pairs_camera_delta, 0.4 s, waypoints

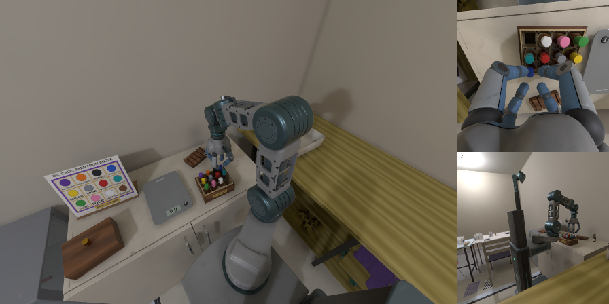R -42 48 760, 0 71 70, -95 -21 21, 31, tips 0 -25 158, 25 0 157, 0 25 157, -25 0 157. Base. Camera 710, 0 -70 -71

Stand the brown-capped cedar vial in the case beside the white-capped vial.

position x=-15 y=-109 z=+111 rotation rx=+0.4 ry=+0.0 rz=+0.0 grip=+1 thumb thumb_x=+0 thumb_y=+0 thumb_z=+0 index index_x=+0 index_y=+0 index_z=+0 middle middle_x=+0 middle_y=+0 middle_z=+0 ring ring_x=+0 ring_y=+0 ring_z=+0 | base forward=+0 left=+0 turn_left=+0.0
